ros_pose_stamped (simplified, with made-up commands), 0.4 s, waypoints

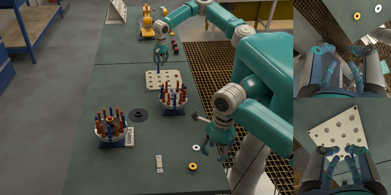R 415 -470 145, -1 0 -100, 20 -98 -1, 21, tips 0 -17 123, 17 0 123, 0 17 123, -17 0 123. L 420 295 259, 1 0 -100, 0 -100 0, 45, tips 0 29 123, 29 0 123, 0 -29 123, -29 0 123. Base. Camera 722 765 890, -14 -77 -62, -98 19 -2
right_pose: {position: {x: 0.4147, y: -0.4704, z: 0.1449}, orientation: {x: -0.995, y: -0.102, z: 0.007, w: 0.003}}
right_gripper: {position: 0.0207}
right_thumb: {thumb_x: 0.0000, thumb_y: -0.0170, thumb_z: 0.1228}
right_index: {index_x: 0.0171, index_y: 0.0000, index_z: 0.1230}
right_middle: {middle_x: 0.0000, middle_y: 0.0172, middle_z: 0.1233}
right_ring: {ring_x: -0.0171, ring_y: 0.0000, ring_z: 0.1233}
left_pose: {position: {x: 0.4203, y: 0.2954, z: 0.2590}, orientation: {x: 1.000, y: 0.000, z: 0.005, w: 0.002}}
left_gripper: {position: 0.0448}
left_thumb: {thumb_x: 0.0000, thumb_y: 0.0289, thumb_z: 0.1232}
left_index: {index_x: 0.0292, index_y: 0.0000, index_z: 0.1230}
left_middle: {middle_x: 0.0000, middle_y: -0.0292, middle_z: 0.1230}
left_ring: {ring_x: -0.0292, ring_y: 0.0000, ring_z: 0.1230}
base: {forward: 0.0000, left: 0.0000, turn_left: 0.000}

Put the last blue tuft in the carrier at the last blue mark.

right_pose: {position: {x: 0.4081, y: -0.5538, z: 0.1059}, orientation: {x: -0.989, y: -0.146, z: 0.000, w: 0.002}}
right_thumb: {thumb_x: 0.0000, thumb_y: -0.0164, thumb_z: 0.1232}
right_index: {index_x: 0.0172, index_y: 0.0000, index_z: 0.1230}
right_middle: {middle_x: 0.0000, middle_y: 0.0173, middle_z: 0.1232}
right_ring: {ring_x: -0.0169, ring_y: 0.0000, ring_z: 0.1233}
left_pose: {position: {x: 0.4204, y: 0.2954, z: 0.2590}, orientation: {x: 1.000, y: 0.000, z: 0.005, w: 0.002}}
left_gripper: {position: 0.0450}
left_thumb: {thumb_x: 0.0000, thumb_y: 0.0297, thumb_z: 0.1237}
left_index: {index_x: 0.0294, index_y: 0.0000, index_z: 0.1236}
left_middle: {middle_x: 0.0000, middle_y: -0.0294, middle_z: 0.1236}
left_ring: {ring_x: -0.0294, ring_y: 0.0000, ring_z: 0.1236}
